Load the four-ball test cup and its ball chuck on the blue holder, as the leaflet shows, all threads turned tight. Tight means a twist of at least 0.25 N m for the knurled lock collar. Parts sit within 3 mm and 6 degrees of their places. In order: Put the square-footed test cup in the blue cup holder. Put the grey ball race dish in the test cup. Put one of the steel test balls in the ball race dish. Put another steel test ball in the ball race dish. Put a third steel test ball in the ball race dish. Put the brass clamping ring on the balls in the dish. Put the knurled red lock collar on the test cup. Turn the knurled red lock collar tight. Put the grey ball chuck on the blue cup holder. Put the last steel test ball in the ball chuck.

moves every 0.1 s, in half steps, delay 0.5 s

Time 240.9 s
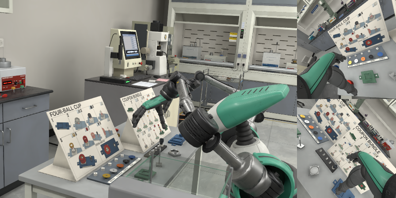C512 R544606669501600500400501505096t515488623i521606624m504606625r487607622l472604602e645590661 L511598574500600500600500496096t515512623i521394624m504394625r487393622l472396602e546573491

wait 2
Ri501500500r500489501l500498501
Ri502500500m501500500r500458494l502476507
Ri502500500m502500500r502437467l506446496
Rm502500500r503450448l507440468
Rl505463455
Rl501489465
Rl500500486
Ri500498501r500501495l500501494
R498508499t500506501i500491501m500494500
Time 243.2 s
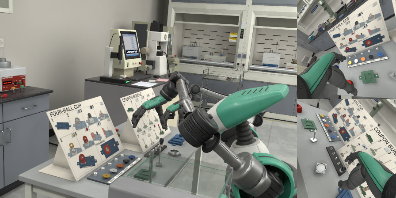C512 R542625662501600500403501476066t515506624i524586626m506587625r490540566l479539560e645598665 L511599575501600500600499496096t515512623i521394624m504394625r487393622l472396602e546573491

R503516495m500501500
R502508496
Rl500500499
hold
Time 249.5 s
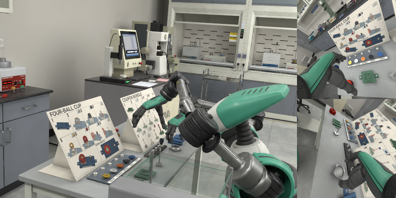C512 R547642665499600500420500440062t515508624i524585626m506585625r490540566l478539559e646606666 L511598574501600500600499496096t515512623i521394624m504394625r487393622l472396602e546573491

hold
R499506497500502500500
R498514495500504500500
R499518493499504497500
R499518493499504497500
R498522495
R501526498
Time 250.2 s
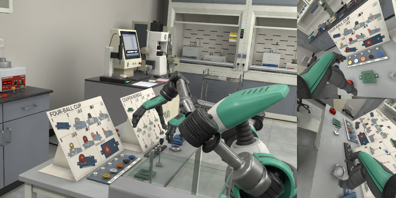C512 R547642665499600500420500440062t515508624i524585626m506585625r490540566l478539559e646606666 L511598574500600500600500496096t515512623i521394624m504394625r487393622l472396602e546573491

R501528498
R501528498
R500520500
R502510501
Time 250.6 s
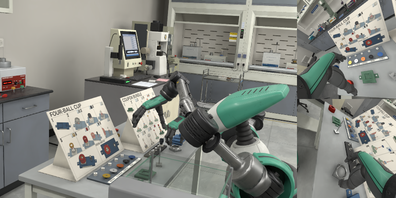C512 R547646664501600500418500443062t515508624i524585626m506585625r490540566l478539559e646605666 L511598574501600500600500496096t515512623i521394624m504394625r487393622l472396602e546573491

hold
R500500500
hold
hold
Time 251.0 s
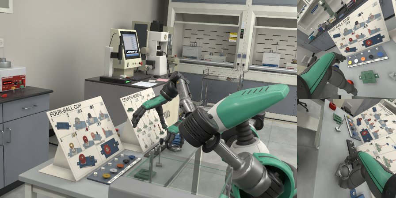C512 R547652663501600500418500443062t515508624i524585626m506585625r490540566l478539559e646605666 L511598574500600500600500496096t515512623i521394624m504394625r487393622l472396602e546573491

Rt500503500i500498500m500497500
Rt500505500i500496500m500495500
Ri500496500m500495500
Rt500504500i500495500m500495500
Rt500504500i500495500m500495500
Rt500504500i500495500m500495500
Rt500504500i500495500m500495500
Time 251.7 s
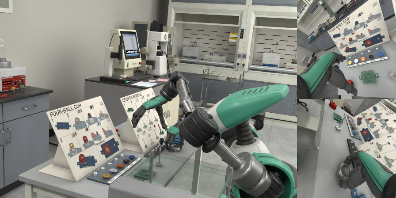C512 R547653664501600500418500443061t515509624i524585626m506585625r490540566l478539559e646606665 L511598574501600500600500496096t515512623i521394624m504394625r487393622l472396602e546573491

Rt500499500i500495500m500495500
Rt500501500i500499500m500499500
Rt500509499i500496499m500496499r500500498l501500499
Rt501519497i499493499m500494498r500500497l501500497
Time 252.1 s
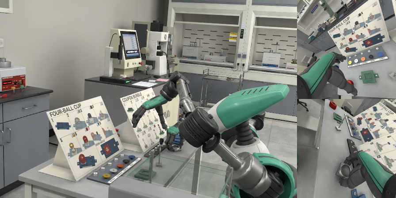C512 R547653664501600500418500443049t515514624i524579626m506578625r490540566l478539559e646606665 L511598574501600500600500496096t515512623i521394624m504394625r487393622l472396602e546573491

Rt502524495i499490498m500490497r500500497
R500496500r500500497l501500497
R501484498t502523495i499488497m499488496r500500497
R501466498500504500500i499488498r500500497l500500498
R502446501502516501500r500500497l500500498
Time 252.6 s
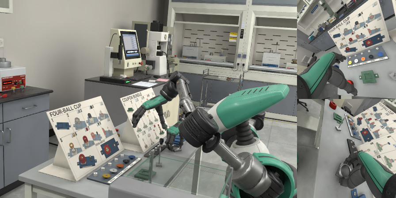C512 R547653663501600500418500443045t515514625i524575626m506575626r490540566l479539559e646606665 L511598574501600500600500496096t515512623i521394624m504394625r487393622l472396602e546573491

R503432508502530501500
R505424527499546502500t501523495m500489497r500501497l500501498
R510426549499556502500
R513446572499560502500
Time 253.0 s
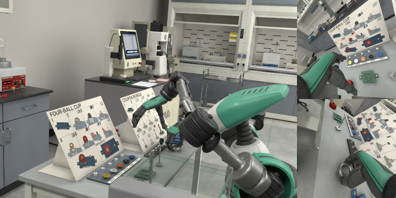C512 R547652664501600500418500443043t515517624i524574625m506574625r490540562l479539556e647605665 L511598575501600500600499496096t515512623i521394624m504394625r487393622l472396602e546573491

R514474588500562500500r499501499l500501499
R515500595500562500500
R517518592500560500500e508478484
R514534573500552500500r500501499l500501499e506492492
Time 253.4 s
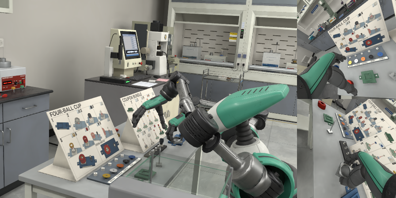C512 R547640666500600500408500460043t515517624i524574626m506574625r491540559l479540553e649602663 L511598574501600500600499496096t515512623i521394624m504394625r487393622l472396602e546573491

R508542553502544501500e503492495
R503540530502530501500
R503532517502518501500
R503522508501508498500
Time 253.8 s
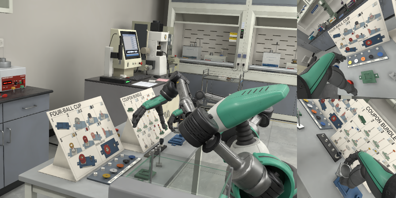C512 R550633683500600500400500503043t515517624i524574626m506574625r490541557l478541552e653596658 L511598574501600500600500496096t515512623i521394624m504394625r487393622l472396602e546573491

R502512505
R501506503
R500502500502500501500
hold
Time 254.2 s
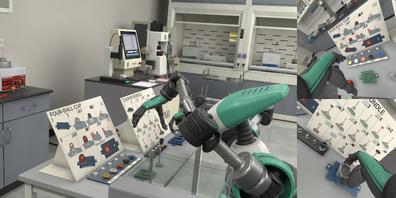C512 R552641695499600500406499534043t515517624i524574626m506574625r490542556l478542551e654594656 L511598575500600500600500496096t515512623i521394624m504394625r487393622l472396602e546573491

hold
hold
hold
hold
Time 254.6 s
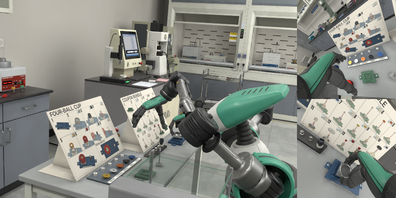C512 R553645697500600500407500538043t515517624i524574626m506574625r490542556l478542551e653593656 L511598575501600500600499496096t515512623i521394624m504394625r487393622l472396602e546573491

hold
hold
R501496498
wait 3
R500498500
R499502502
R499506502498502499500
R499508502
R500508500
R500508500
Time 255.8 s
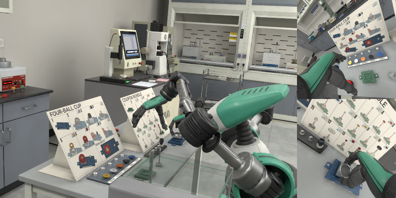C512 R552645696500600501407499538043t515517624i524574626m506574625r490542556l478542551e653593656 L511598574501600500600499496096t515512623i521394624m504394625r487393622l472396602e546573491

R501508498
R501508498
R500506500
R500502500
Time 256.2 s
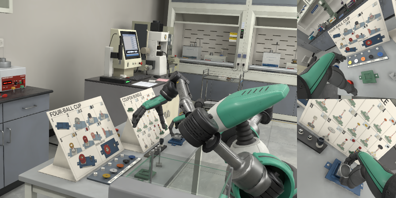C512 R552646697500600500408500539043t515517624i524574626m506574625r490542556l478542551e653593657 L511598575501600500600499496096t515512623i521394624m504394625r487393622l472396602e546573491

hold
hold
Rt501512499i499494499m500494499 L500482500
Rt500499500i500499500m500499500 L500464500
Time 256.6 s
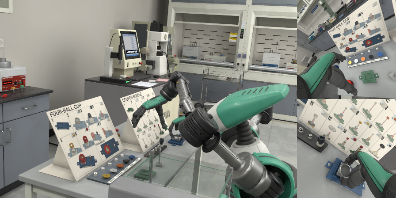C512 R552649697500600500408500539043t515517624i524574626m506574625r490542556l478542551e653593657 L511598574501600500600499496096t515512623i521394624m504394625r487393622l472396602e546573491

Ri500501500m500501500 L503446499
Rt500499500i500502500m500502500 L503438499
Rt500499500i500503500m500503500 L500440500
R500496500t500498500i500503500m500503500 L500452500499500502500
R500478500500502500500t500494500i500509500m500509500r500499504l500499503 L500468500
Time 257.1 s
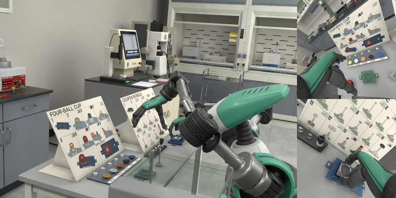C512 R552649697500600500408500539043t515516624i524574626m506574625r490542556l478542551e653593657 L511597574501600500600499496096t515512623i521394624m504394625r487393622l472396602e546573492

R500458500500506500500t500495500i500507500m500507500 L501480498
R499448497500524500500t500497500r500497504l501498506e500492496
R494446495500542500500r500499505l500499503e496496500
R487448494500552500500l500500503e489502510 L500500500
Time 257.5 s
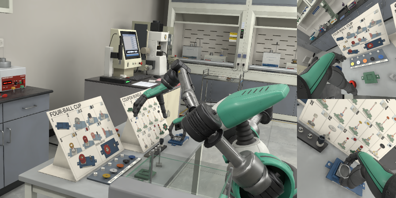C512 R552649697500600500408500539047t515514625i523576626m506576625r490542556l478542551e653593657 L511586574500600500600500496096t515512623i521394624m504394625r487393622l472396602e549570495

R481452493500554500500r500501503l500500502e475502519
R472458489500554500500r500500502e463488522
R467464485500552500500r500500502e452474522
R467472485500544500500l501500501
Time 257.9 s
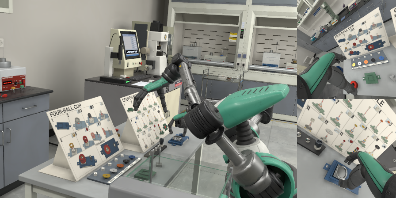C512 R552642697500600500411500545060t515509625i524584626m506584625r490540560l478540555e653592656 L511581574500600500600500496096t515512623i521394624m504394625r487393622l472396602e550568497

R471478486500532500500
R478486490500518500500l500499501
R484490492l500499501
hold
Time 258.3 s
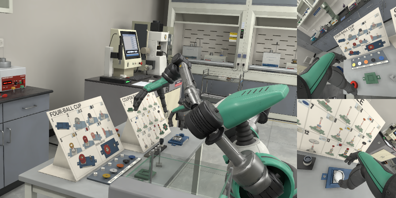C512 R548632695500600500434500575060t515509624i524584626m506584625r490540565l478540558e648591659 L511581574500600500600500496096t515512623i521394624m504394625r487393622l472396602e550568497

hold
hold
B500499500
B498497501
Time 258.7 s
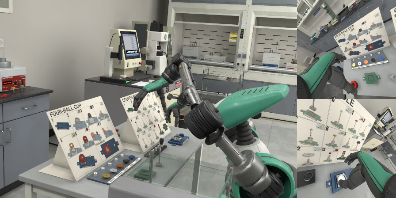C512 R542627692500600501454500589060t515509624i524584626m506584625r490540566l479540559e639587663 L511581574500600500600500496096t515512623i521394624m504394625r487393622l472396602e550568497

B496493502
B493488502
B491484503
R501500503 B489480503
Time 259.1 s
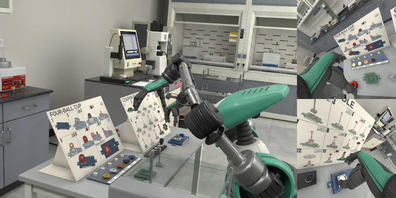C512 R541627692500600501454500589060t515509624i524584626m506584625r490540566l479539560e638587663 L511581574500600500600500496096t515512623i521394624m504394625r487393622l472396602e550568497

B488477504
B486473505
B484470506
B482467507
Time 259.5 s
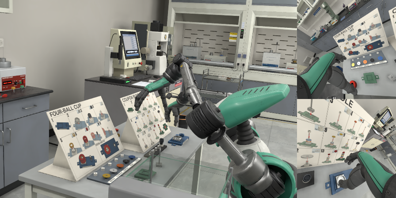C512 R542626694500600501453499588060t515509624i524584626m506584625r490540566l479539560e639587666 L512581577500600500600500496096t515512623i521394624m504394625r487393622l472396602e552568499

B480464507
B479461508
B478459508
B477457508
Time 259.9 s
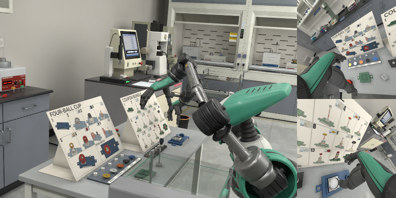C512 R546626703500600501452499588060t515509624i524584626m506584625r490540566l479539560e643587675 L518581585500600500600500498096t515512623i521394624m504394625r487393622l472396602e558568507

B475455508
B474453509
B474451510
B474450510
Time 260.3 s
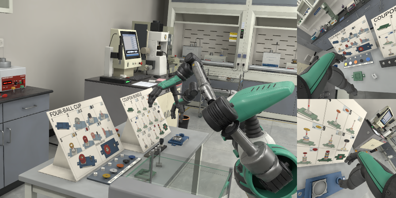C512 R552626716500600501450499587060t515509624i524584626m506584625r490540566l479539560e649587690 L526581598500600500600500500096t515512623i521394624m504394625r487393622l472396602e567568520

B473450510
B473450509
B473450509
B473451509
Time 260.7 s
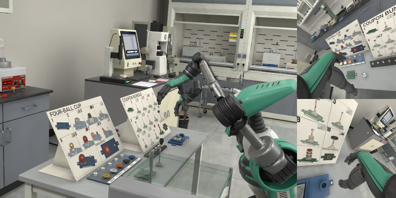C512 R559626733500600501448500586060t515509624i524584626m506584625r490540566l479539560e656587708 L536581614500600500600500502096t515512623i521394624m504394625r487393622l472396602e579568537

B474451510
B474452509
B475453509
B476455509
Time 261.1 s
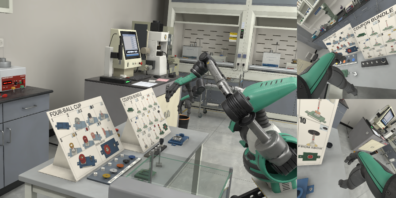C512 R566626751500600501446500584060t515509624i524584626m506584625r490540566l479539560e664587729 L546581632500600500600500505096t515512623i521394624m504394625r487393622l472396602e591568556

B477457509
B478460508
B479463507
B481465506
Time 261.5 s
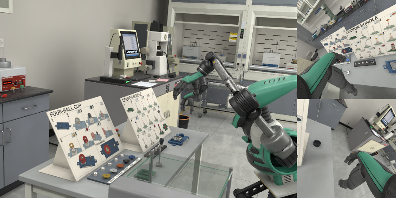C512 R572627769500600501444500583060t515509624i524584626m506584625r490540566l479539560e671587750 L556581649500600500600500508096t515512623i521394624m504394625r487393622l472396602e603568574

B483468506
B485471506
B486475505
B488478504
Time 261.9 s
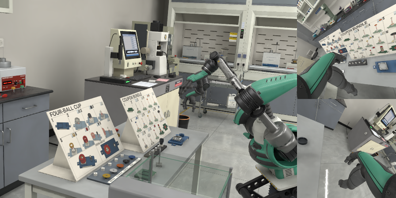C512 R577627785500600500442500581060t515509624i524584626m506584625r490540566l479539560e676587768 L564581664500600500599500510096t515512623i521394624m504394625r487393622l472396602e613568591

B490482503
B492486503
B495490502
B497494501
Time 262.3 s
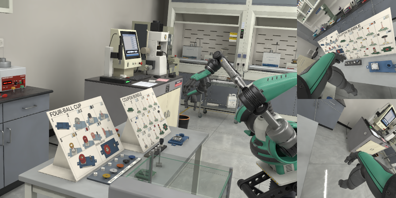C512 R580627797500600500440500580060t515509624i524584626m506584625r490540566l479539560e680587782 L569581676500600500599500512096t515512623i521394624m504394625r487393622l472396602e620568604

hold
hold
hold
hold
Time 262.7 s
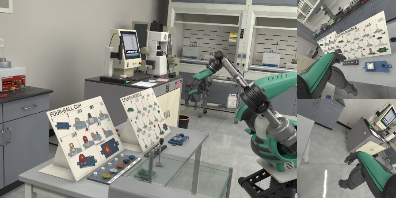C512 R582627803500600500439500580060t515509624i524584626m506584625r490540566l479539560e682587791 L572581682500600500599500513096t515512623i521394624m504394625r487393622l472396602e624568612

hold
hold
Lm500503500
Li498500500m500520498r500513502l500503502
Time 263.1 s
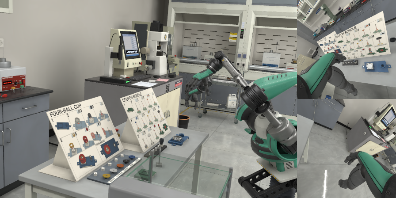C512 R582626804500600501439500580060t515509624i524584626m506584625r490540566l479539560e683587792 L572581683500600500599500513096t515512623i521394624m504394625r487393622l472396602e625568613

Li496500500m500547483r500540494l502524507
Li495500500m502555459r502561468l506556494
Lm502538455r503550450l507560465
Li498500500m502514468r502523458l504536454
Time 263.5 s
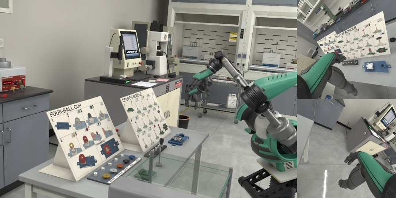C512 R582627804500600501439500580060t515509624i524584626m506584625r490540566l479539560e683587792 L572581683500600500599500513096t515512623i521394624m504394625r487393622l472396602e625568613

Lr501504479l501508468
Ll500499486
Rt500501500m500499500 Lt500499500i500501500r500500494l501499494
R492500494 L503506493t500494502i500507502
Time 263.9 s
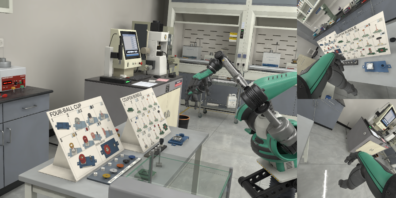C512 R582627804500600501439500580060t515509624i524584626m506584625r490540566l479539560e683587792 L572581683500600500599500513075t515512623i517395624m505450596r488449602l476441604e625568613

R480502486t500507500i500497500m500496500r500500499l500500499 L507514481t500489501i500512501
R464504474500494500500t500503500m500497500r500501500l501500500 L509526467500502500500t500485501i500515501
R450504465500486500500t500505500m500497500 L512534455500506500500i500512500
R434506456500474500500t500499500m500499500r500500501 L518546442500508500500t500490500i500511500
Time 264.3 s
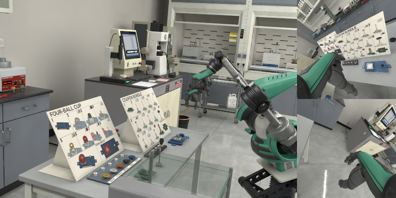C512 R582627804500600501439500580060t515509624i524584626m506584625r490540566l479539560e683587792 L572581683500600500599500513072t515512623i515395624m506456574r490460570l478461562e625568613

R424508449500468500500t500499500i500499500 L522554431500510500500t500488500i500512500
R418510444499464502500t500499500 L524558425501512498500t500488500i500512500e514538405
R414508442499462502500 L522560424499514497500t500490500i500512500e522540406
R419508447499464502500e421536507 L522558429498514499500t500491500i500512500
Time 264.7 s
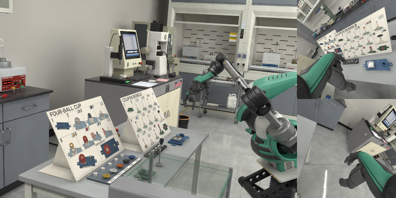C512 R577627800500600500437500578053t515513625i524582626m506581625r490540566l479539559e678587793 L574585678499600500599501512050t515498625i515410626m506456574r490460566l479461559e624570608

R425510452499466502500e436504494 L521554432498512499500t500491500i500505500
R425508452499466502500e445470481 L521550437501510498500t500490500i500506500
R421506447499464502500 L518544442501510498500t500498499i500506499
R416512443501462503500 L516538452500508500500t501489497i502516496m500500498r500499498l500500499
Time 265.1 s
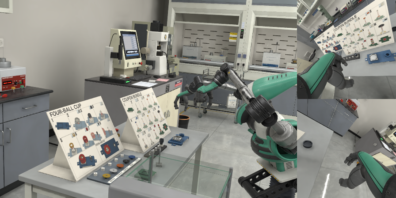C512 R561629789500600500421500561053t515513625i524581626m506580625r490540567l479539560e664593798 L578596664499600500600501504030t515485625i515424626m506456574r490460566l479461559e625577590

R414520442501462503500 L510526465498506499500t500497500i500501500m500501500r500499500l500500501
R423528448499464502500 L507518477t500491498i500505498m500500499r500500499l500500499
R439534460499470502500 L504510486t499504501i498493502m500500501r500500501l500500501
R456534471498476504500 L503506493t499502501i499495501
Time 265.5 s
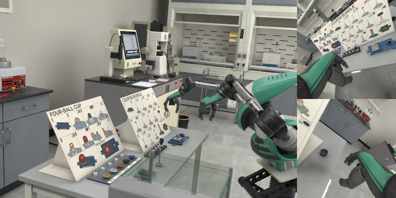C512 R545631779501600500408501540052t515513625i524581626m506580625r490540567l479539560e650595797 L583608651500600500600500496014t515474625i516434626m506456574r490460566l479461559e631586573

R474532481498484504500
R485524489499492502500
R494516495
R497508496
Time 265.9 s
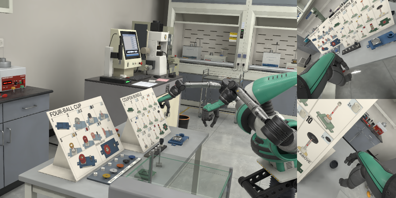C512 R529636768501600500401501515052t515513625i524581626m506580625r490540567l479539560e636587789 L585613644500600500600500492003t516467623i516442624m506457573r490460565l479461559e636592565

R499504497
R500502500
R500500500
R500500500
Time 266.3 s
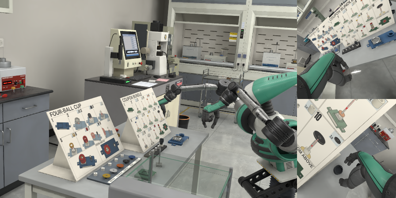C512 R523642765501600500400501505052t515513625i524581626m506580625r490540567l479539560e630588786 L585614643500600500600500492009t515471625i515436625m506456574r490460566l479461560e637592564

hold
hold
hold
R497506496
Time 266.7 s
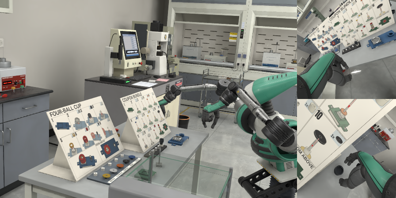C512 R523643765500600500400500505052t515513625i524581626m506580625r490540567l479539560e629588786 L585614643500600500600500492009t515471625i515436625m506456574r490460566l479461560e637592564

R494512493500498500500
R491516491
R491518491
R495520496501500503500
R498520499
R502520501 L503500499
R500520500
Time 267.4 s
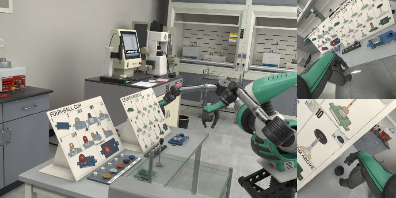C512 R522645764500600500400500504052t515513625i524581626m506580625r490540567l479539560e628588786 L585614643500600500600500492009t515471625i515436625m506456574r490460566l479461560e637592564

R500516500 L500500500
R500508500
hold
hold
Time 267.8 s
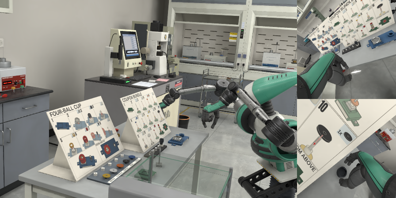C512 R521649763499600500400499504052t515513625i524581626m506580625r490540567l479539560e627589785 L585614643500600500600500492009t515471625i515436625m506456574r490460566l479461560e637592564

Rt500503500i500497500m500497500
Rt500505500i500495500m500495500
Ri500495500m500495500
Rt500505500i500494500m500495500
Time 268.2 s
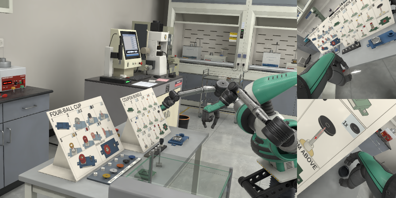C512 R521652763499600500400499504052t515513625i524581626m506580625r490540567l479539560e627589785 L585614643500600500600500492009t515471625i515436625m506456574r490460566l479461560e637592564

Rt500504500i500494500m500495500
Rt500504500i500494500m500495500
Rt500505500i500494500m500495500
Rt500505500i500494500m500495500
Rt500501500i500498500m500499500
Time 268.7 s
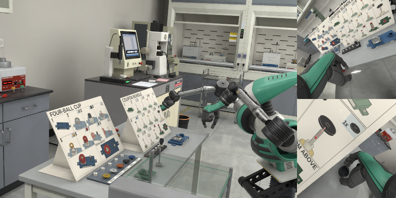C512 R521652763499600500400499504043t515517625i524576626m506575625r490540567l479539560e627589785 L585614643500600500600500492009t515471625i515436625m506456574r490460566l479461560e637592564

Rt500507499i500496499m500498499r500500499l500500499
Rt501513497i499494498m500496498r500500497l500500498
Rt501517496i499492497m500493497l500500497
R500498500i499492498r500500497
